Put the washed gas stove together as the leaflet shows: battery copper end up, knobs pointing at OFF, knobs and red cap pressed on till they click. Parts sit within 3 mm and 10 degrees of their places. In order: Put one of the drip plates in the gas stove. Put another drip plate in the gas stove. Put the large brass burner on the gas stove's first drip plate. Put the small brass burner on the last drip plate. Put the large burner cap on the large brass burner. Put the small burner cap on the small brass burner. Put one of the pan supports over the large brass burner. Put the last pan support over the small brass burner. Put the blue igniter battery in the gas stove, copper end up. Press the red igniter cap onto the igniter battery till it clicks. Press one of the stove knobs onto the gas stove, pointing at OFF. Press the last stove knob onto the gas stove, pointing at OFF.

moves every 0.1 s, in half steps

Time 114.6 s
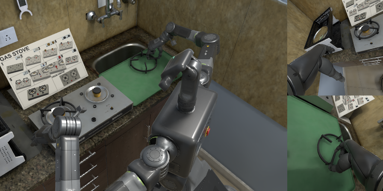C547 R534793607500600500402500480034t515513624i515580626m506543574r490540566l479539559e602726556 L435735399500600500590500457096t515512623i521394624m504394625r487393622l472396602e471722318

Rt500505499i500494499
Rt501518498i502482497m500500497r500501498l500501498
Rt502530494i503472493r500500497l501500497
Rt503532493i504470492m500500497l501500497
Rt503533492i504468491m500500497r500500497l501501497
R498496498m500500497r500500497l501500497
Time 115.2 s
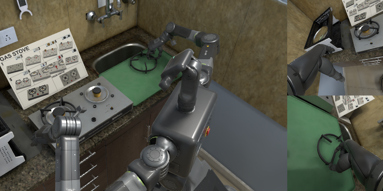C547 R534793607500600500402500480030t515515624i516578625m506544570r490540563l479539556e601726556 L435735399500600500590500457096t515512623i521394624m504394625r487393622l472396602e471722318

R498494498t502532492i503467491m500500497r500500497l500500498
R498488498m500500497r500500497l500500498
R498482496
R495468492m500500497r500501497l500501498
